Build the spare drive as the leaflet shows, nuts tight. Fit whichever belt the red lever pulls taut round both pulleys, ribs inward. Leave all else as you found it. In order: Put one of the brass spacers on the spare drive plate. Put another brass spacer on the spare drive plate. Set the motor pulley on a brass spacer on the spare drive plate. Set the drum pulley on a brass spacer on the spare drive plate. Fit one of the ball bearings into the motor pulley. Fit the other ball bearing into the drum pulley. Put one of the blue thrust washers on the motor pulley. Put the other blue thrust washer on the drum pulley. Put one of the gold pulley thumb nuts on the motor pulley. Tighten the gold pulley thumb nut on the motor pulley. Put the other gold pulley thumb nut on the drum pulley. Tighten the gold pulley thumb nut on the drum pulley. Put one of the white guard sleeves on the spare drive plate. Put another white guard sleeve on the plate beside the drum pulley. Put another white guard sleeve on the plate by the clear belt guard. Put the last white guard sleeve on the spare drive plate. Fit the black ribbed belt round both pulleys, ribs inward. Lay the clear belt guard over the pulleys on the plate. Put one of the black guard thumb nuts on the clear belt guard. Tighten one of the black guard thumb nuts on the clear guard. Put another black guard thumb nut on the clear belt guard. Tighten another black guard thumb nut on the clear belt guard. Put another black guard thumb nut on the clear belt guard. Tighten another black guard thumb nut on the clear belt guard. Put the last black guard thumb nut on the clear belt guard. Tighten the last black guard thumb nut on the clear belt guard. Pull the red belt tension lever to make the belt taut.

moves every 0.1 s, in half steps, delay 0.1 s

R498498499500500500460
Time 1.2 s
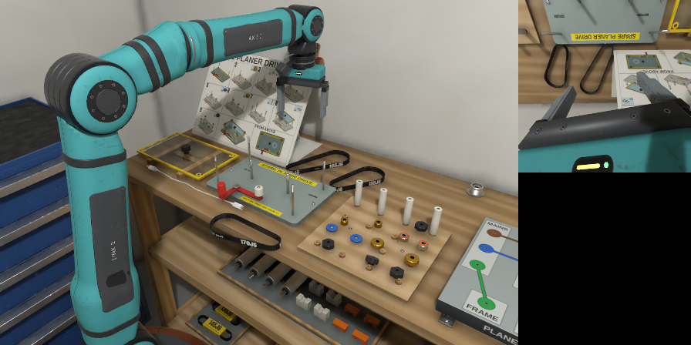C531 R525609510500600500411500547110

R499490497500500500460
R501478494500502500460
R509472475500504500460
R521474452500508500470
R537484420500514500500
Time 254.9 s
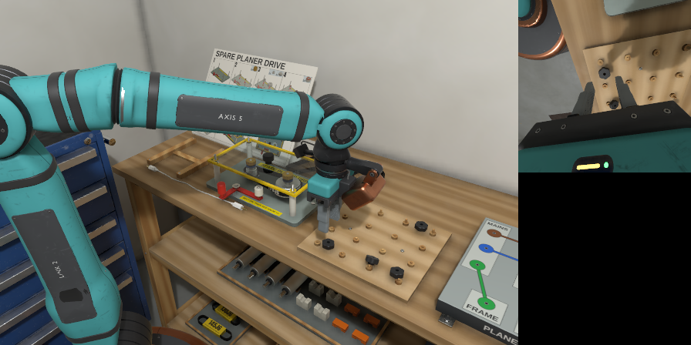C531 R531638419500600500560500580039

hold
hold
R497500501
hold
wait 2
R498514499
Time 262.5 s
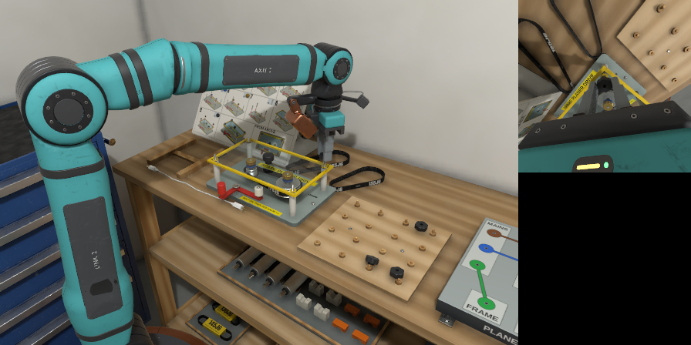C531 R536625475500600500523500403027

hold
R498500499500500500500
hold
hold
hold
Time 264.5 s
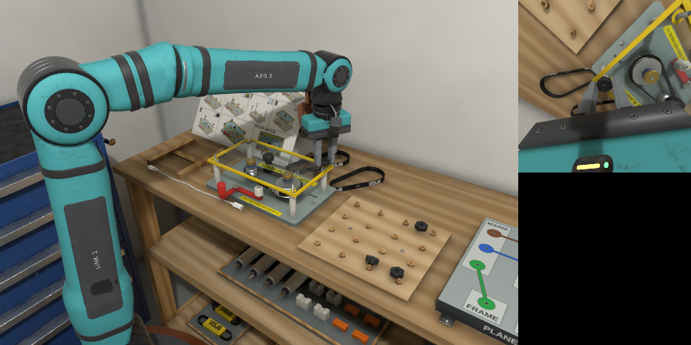C531 R536629475500600500402500478027

R497498501501654498500
R498498499501654498500
R498498499501654498500
R498498499501654498500
R498498499501654498500
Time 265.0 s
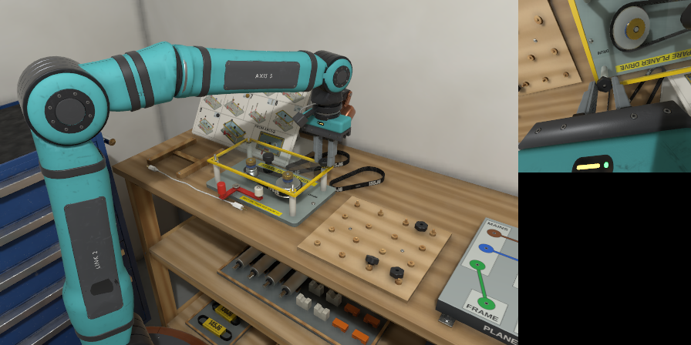C531 R536629475500600500439500579027

R497498501501654498500
R497498501500656500500
R497498501500656500500
R497498501500654500500
R498498499500654500500
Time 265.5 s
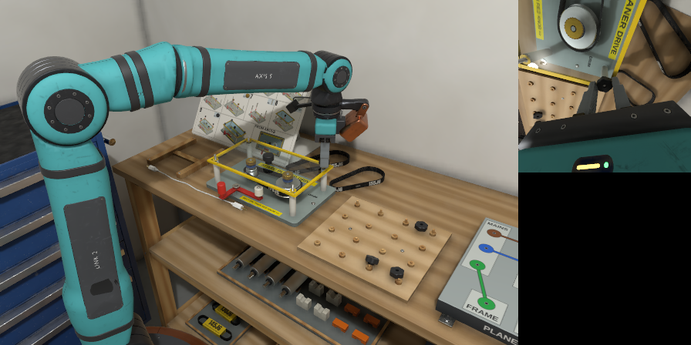C531 R536629475500600500537500593027

R498498499500654500500
R498498499500654500500
R497498501500654500500
R497498501500654500500
R497498501500654500500
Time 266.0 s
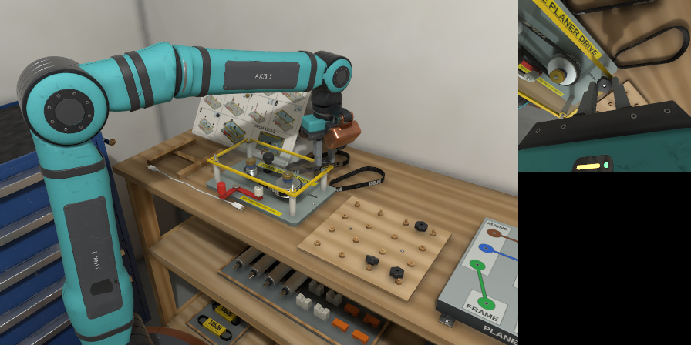C531 R536629475500600500599500516027

R497498501501654498500
R497498501501622498500
R498498499500578500500
hold
hold
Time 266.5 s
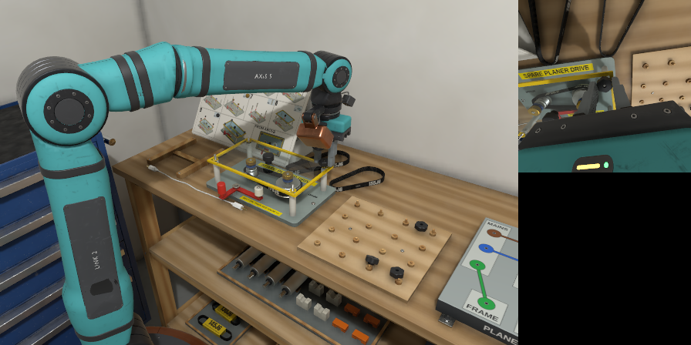C531 R536629475500600500580500440027

hold
hold
R497498501500496500512
R497498501500484500500
R498498499500446500500
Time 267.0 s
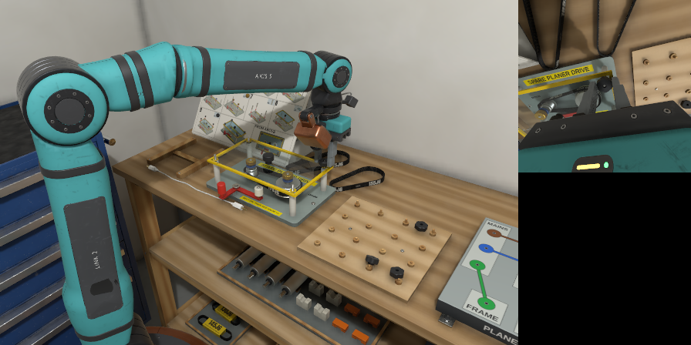C531 R536629475500600500576500436030

R497496498500404500500
R497496498500370500500
R497496498500354500500
R497498501500350500500
R497498501500348500500
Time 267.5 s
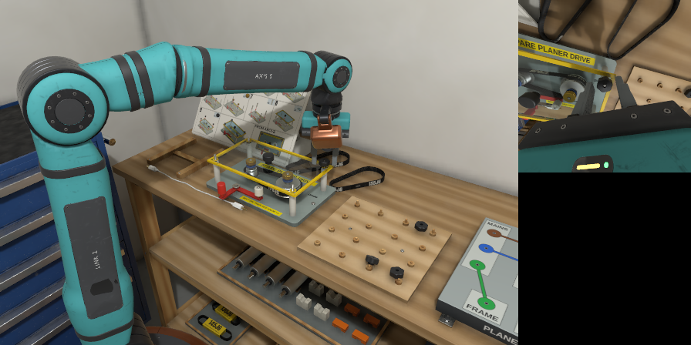C531 R536629475500600500599500489039

R497498501500348500500
R498496499501346498500
R498496499501346498500
R497496498500346500500
R497498498500348500500
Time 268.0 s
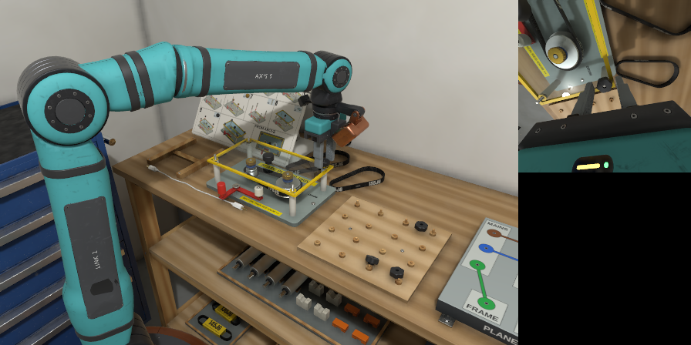C531 R536629475500600500561500579039

R498498499500348500500
R498498499500348500500
R498498499500346500500
R498498499500346500500
R498498499500346500500
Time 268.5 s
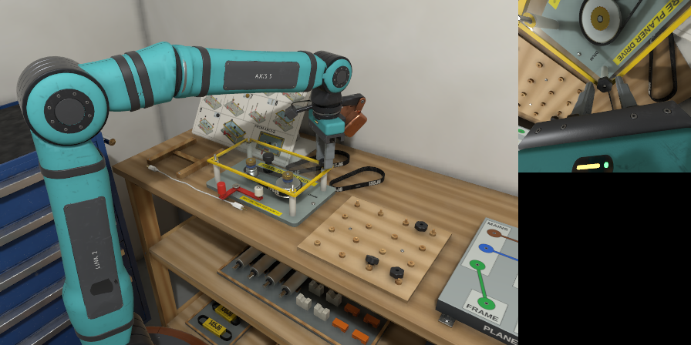C531 R536629475500600500464500593039

R498496499500346500500
R496496500500346500500
R496496500500348500500
R496498500500348500500
R498498499500348500500
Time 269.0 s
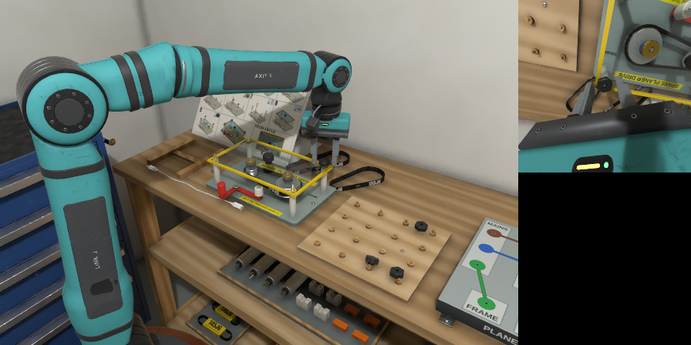C531 R536629475500600500400500506039

R498498499500346500500
R498498499500346500500
R498498499500346500500
R498498499500346500500
R498496499498348499500
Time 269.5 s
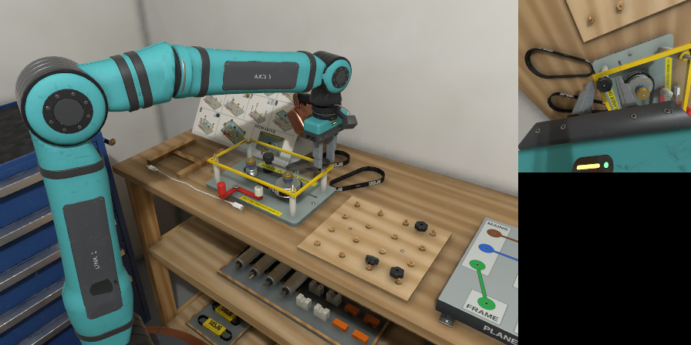C531 R536629475500600500443500418039

R497496501498348499500
R497496501498380499500
R497498501499424502500
hold
hold
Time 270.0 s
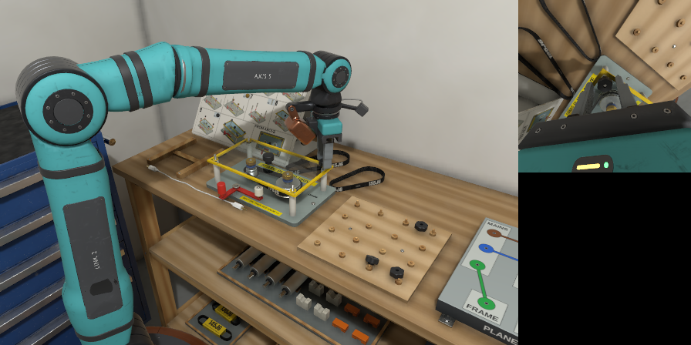C531 R536629475500600500522500402039

hold
R497496498
R497496498501500498461
R497496498501502498500
R498498499501508498500
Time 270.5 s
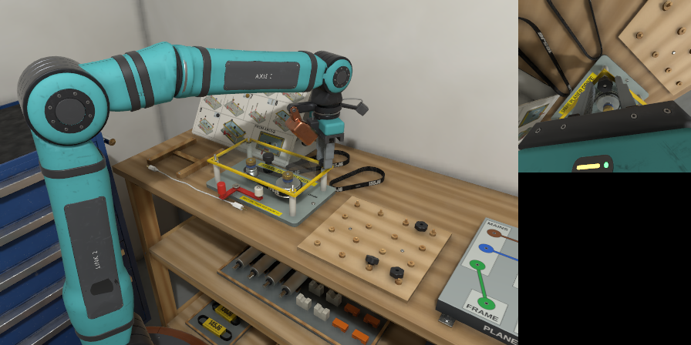C531 R536629475500600500524500403027

R497498501500540500500
R497498501500584500500
R497498501500622500500
R497498501500642500500
R497498501500650500500
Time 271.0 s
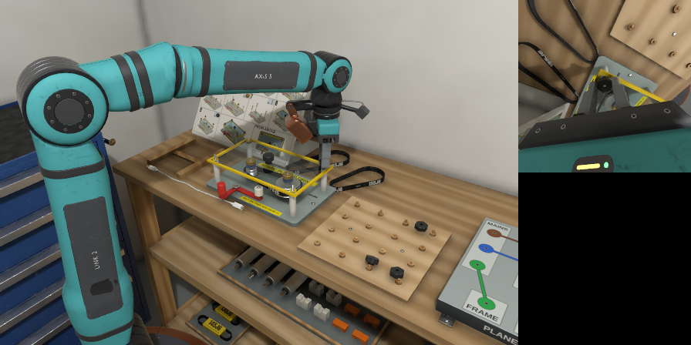C531 R536629475500600500481500402027

R498498499500652500500
R498498499500654500500
R498498499501654498500
R497498501501654498500
R497498501501654498500
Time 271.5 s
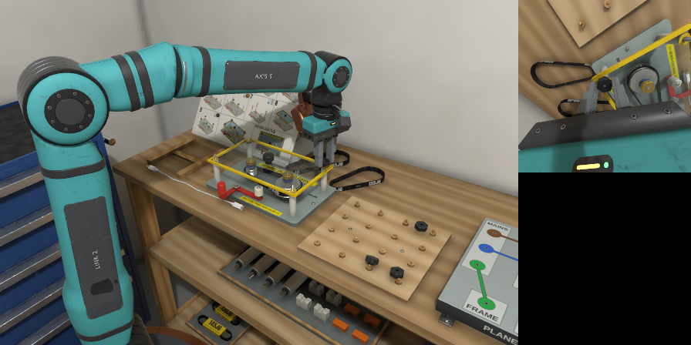C531 R536629475500600500406500465027

R497498501501652498500
R497498501501652498500
R497498501501652498500
R497498501501654498500
R497498501501654498500
